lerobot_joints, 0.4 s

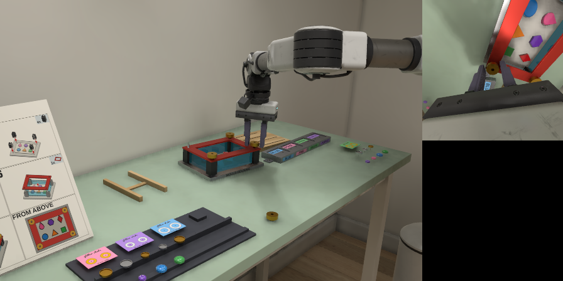R joints -62 94 103 104 90 76 24, 726 96 75, 0 0 -100, 91 41 0, 32. Torso joints 686. Base. Camera -21 1127 499, 63 -71 -32, -74 -67 3
{"j1.pos": -61.9, "j2.pos": 94.0, "j3.pos": 103.2, "j4.pos": 104.0, "j5.pos": 89.5, "j6.pos": 76.3, "j7.pos": 24.2, "grip.pos": 30, "t1.pos": 685.6, "forward.pos": 0.0, "left.pos": 0.0, "turn_left.pos": 0.0}

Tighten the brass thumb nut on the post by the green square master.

{"j1.pos": -61.9, "j2.pos": 94.5, "j3.pos": 103.5, "j4.pos": 104.1, "j5.pos": 89.1, "j6.pos": 75.7, "j7.pos": -30.9, "grip.pos": 30, "t1.pos": 684.7, "forward.pos": 0.2, "left.pos": 0.0, "turn_left.pos": 0.0}
